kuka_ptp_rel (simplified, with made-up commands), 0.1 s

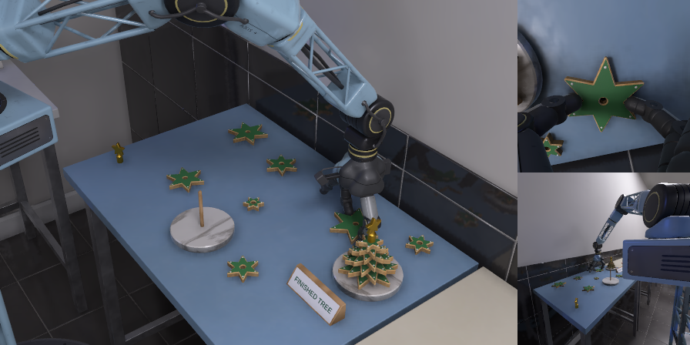R joints 63 66 28 83 -41 42 -73, 600 -539 15, 0 0 -100, 57 82 0, 58, tips 0 -42 165, 30 122 159, 0 39 168, -30 122 159. Torso joints 627. Camera -444 -1141 971, 63 53 -57, 64 -77 -1

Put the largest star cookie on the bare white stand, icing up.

PTP_REL {A1 -0.02, A2 -0.08, A3 0.02, A4 0.04, A5 0.03, A6 0.04, A7 0.03}
GRIP(40.9)
SET_index({index_x 0.0, index_y -2.1, index_z 0.7})
SET_ring({ring_x 0.0, ring_y -2.2, ring_z 0.7})
